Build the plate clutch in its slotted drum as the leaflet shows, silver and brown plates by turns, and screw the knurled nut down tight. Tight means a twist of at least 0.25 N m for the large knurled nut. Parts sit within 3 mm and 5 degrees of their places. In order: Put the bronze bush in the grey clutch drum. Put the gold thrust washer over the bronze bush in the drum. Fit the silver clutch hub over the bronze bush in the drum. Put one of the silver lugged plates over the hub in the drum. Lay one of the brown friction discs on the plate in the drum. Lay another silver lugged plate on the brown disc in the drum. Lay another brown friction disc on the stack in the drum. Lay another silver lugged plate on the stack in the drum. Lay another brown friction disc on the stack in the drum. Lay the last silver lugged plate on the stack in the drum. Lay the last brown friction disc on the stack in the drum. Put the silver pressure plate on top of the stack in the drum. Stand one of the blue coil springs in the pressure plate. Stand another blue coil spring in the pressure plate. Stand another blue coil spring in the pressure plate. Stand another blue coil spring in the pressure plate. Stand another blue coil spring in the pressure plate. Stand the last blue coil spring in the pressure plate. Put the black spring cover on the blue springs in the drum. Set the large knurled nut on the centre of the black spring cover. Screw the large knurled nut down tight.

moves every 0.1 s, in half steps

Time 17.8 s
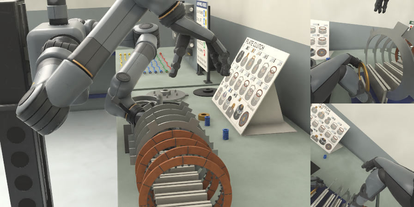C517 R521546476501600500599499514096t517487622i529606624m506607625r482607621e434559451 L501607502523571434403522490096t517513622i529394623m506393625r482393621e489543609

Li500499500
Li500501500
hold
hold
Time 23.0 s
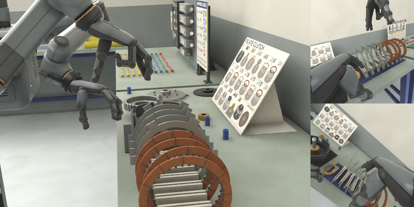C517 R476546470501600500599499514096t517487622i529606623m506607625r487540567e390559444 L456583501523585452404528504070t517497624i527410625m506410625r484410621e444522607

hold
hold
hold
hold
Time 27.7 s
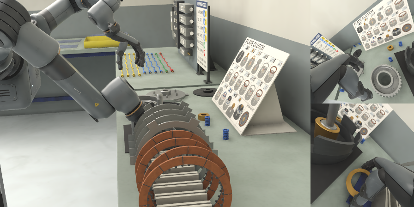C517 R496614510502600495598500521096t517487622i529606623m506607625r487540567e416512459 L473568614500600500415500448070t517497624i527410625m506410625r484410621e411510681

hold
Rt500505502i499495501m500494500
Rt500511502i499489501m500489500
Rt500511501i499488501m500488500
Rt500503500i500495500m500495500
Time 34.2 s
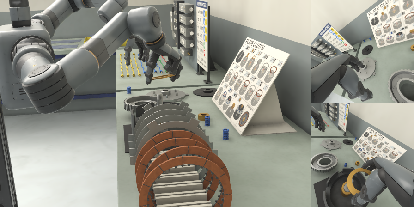C517 R500567548483597518581504559076t516499623i528597624m506587625r486543556e437549457 L478568636500600500425500434070t517497624i527410625m506410625r484410621e406511692

R486574551521498521500t503519501i498485502m500499500
R490572533516500514500t503518501e497520501
R496568514t502518501i498483502m500499500e490516498
R498566504t502520501i498481501m500498500
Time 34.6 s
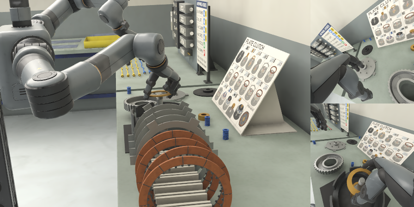C517 R498584556473592528580506559077t517499624i528597624m506588625r486543556e436553457 L478568636500600500425500434070t517497624i527410625m506410625r484410621e406511692

R500564500t502522501m500497500
R498560499i498481501
R500552500i498483501
R500534500
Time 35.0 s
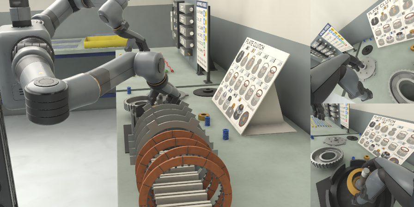C517 R498597556473592528580505559077t517499624i528597624m506587625r486543556e435556457 L478568636500600500425500434070t517497624i527410625m506410625r484410621e406511692

Ri498482501
hold
hold
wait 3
R500500500502500501500
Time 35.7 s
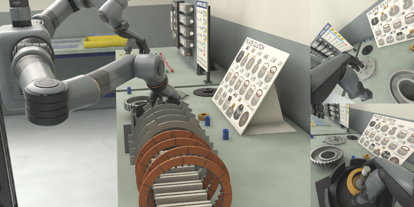C517 R498597556473592528580505559077t517499624i528597624m506587625r486543556e435557457 L478568636500600500425500434070t517497624i527410625m506410625r484410621e406511692

R503504499509500504500
R503506497512500508500
R503508497
R502508501
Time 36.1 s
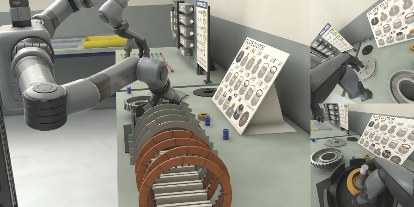C517 R499599556470589534580505560077t517499624i528597624m506587625r486543556e433560457 L478568636500600500425500434070t517497624i527410625m506410625r484410621e406511692

R499508502
R500508500
R500510500
R500510500
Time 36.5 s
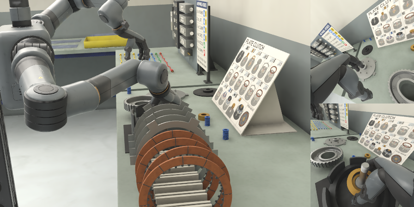C517 R499601556470589534580505560077t517499624i528597624m506587625r486543556e433560457 L478568636500600500425500434070t517497624i527410625m506410625r484410621e406511692

R500510500
R500510500
R500510500
R500510500
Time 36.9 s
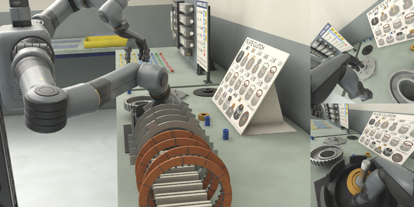C517 R499603556470589534580505560077t517499624i528597624m506587625r486543556e433561457 L478568636500600500425500434070t517497624i527410625m506410625r484410621e406511692

R498510499t503521501
R500508500
R500508500
R500508500
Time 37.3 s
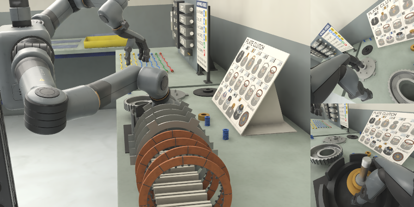C517 R499605556470589534580505560077t517499624i528597624m506587625r486543556e433562457 L478568636500600500425500434070t517497624i527410625m506410625r484410621e406511692

R500510500
R500508500
R498504499
hold
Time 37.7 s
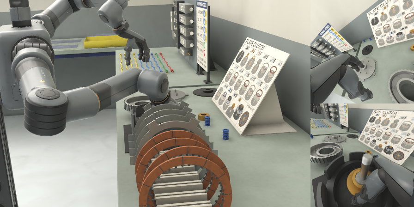C517 R499607556470589534580505560077t517499624i528597624m506587625r486543556e433563458 L478568636500600500425500434070t517497624i527410625m506410625r484410621e406511692

hold
R499500502t502519501i498484502m500499500
Rt501508501i499493501
Rt500499500i500499500m500501500
R500498500t500499500i500501500
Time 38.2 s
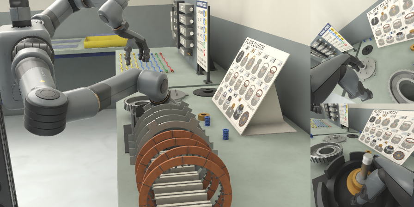C517 R499607556470589534580505560079t517497623i528598624m506588625r486543556e433563458 L478568636500600500425500434070t517497624i527410625m506410625r484410621e406511692

Rt500499500i500501500m500502500
Rt500499500i500502500m500503500
Rt500497500i500503500m500504500
Rt500492499i501507500m500516500r500498504
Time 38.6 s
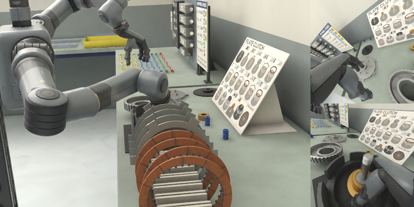C517 R499607556470589534580505560084t517495623i529601624m506591625r486543556e433563458 L478568636500600500425500434070t517497624i527410625m506410625r484410621e406511692

Rt500492498m500521499r500497506
Rt500496499m500519498r500498508
Rm500506499
Rm500497500r500500504
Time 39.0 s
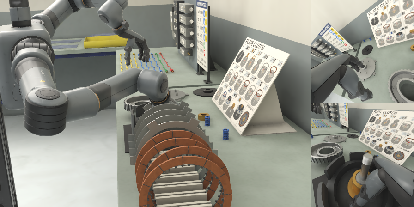C517 R499607556470589534580505560096t517488622i529606623m506612624r487540563e433563458 L478568636500600500425500434070t517497624i527410625m506410625r484410621e406511692

Rm500494501
hold
Rr500500501
hold
hold
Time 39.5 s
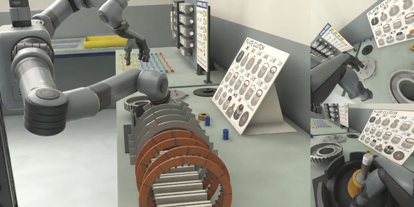C517 R499607556470589534580505560096t517488622i529606623m506607625r487540566e433563458 L478568636500600500425500434070t517497624i527410625m506410625r484410621e406511692

R500478500
R500454500
R500434500
R500422500
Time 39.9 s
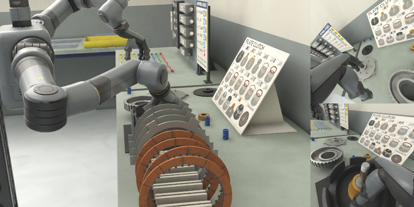C517 R499599556470589534580505559096t517488622i529606623m506607625r487540567e434560457 L478568636500600500425500434070t517497624i527410625m506410625r484410621e406511692

R500416500
R500420500
R500434500e509480500
R500452500e510482502
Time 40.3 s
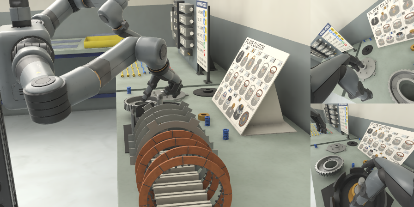C517 R498582556470589534580504559096t517488622i529606623m506607625r487540567e435555457 L478568636500600500425500434070t517497624i527410625m506410625r484410621e406511692

R500474500e504488500
Re502498501
hold
hold
